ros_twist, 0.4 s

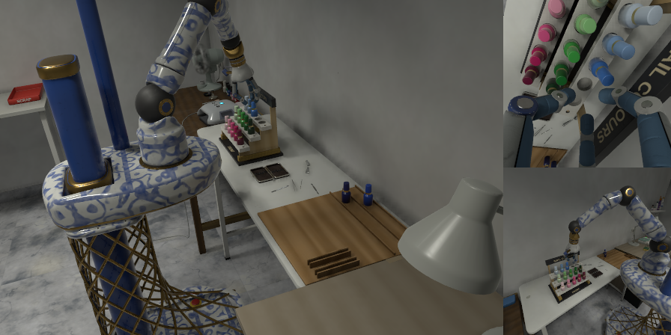R 455 367 222, 22 0 -97, 97 0 22, 33, tips 0 -25 147, 21 13 146, -21 12 147. Base. Camera -36 -1220 778, 25 85 -46, 94 -32 -9

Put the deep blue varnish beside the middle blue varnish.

twist: {linear: {x: -0.002, y: -0.236, z: -0.001}, angular: {x: -0.01, y: -0.04, z: 0.00}}
gripper: {position: 0.034}
thumb: {thumb_x: 0.000, thumb_y: 0.000, thumb_z: 0.000}
index: {index_x: 0.000, index_y: 0.000, index_z: 0.000}
middle: {middle_x: 0.000, middle_y: 0.000, middle_z: 0.000}
cmd_vel: {linear: {x: 0.000, y: 0.000}, angular: {z: 0.000}}
